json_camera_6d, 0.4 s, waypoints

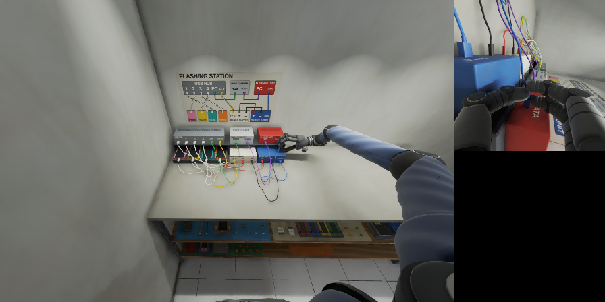R 349 -44 1020, -98 10 17, -20 -71 -67, 0, tips 0 -12 158, 15 4 158, -15 12 161. Base. Camera 758, -1 -76 -65
{"arm": {"position": [0.349, -0.044, 1.020], "rotation": [-0.053, 0.694, -0.718, -0.196, -0.712, -0.674], "gripper": 0.000, "thumb": [0.000, -0.012, 0.158], "index": [0.015, 0.004, 0.158], "middle": [-0.015, 0.012, 0.161]}, "base": [0.000, 0.000, 0.000]}

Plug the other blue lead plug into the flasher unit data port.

{"arm": {"position": [0.347, -0.049, 1.024], "rotation": [-0.052, 0.694, -0.718, -0.195, -0.712, -0.674], "gripper": 0.000, "thumb": [0.000, -0.003, 0.152], "index": [0.015, 0.000, 0.155], "middle": [-0.015, 0.001, 0.155]}, "base": [0.000, 0.000, -0.001]}
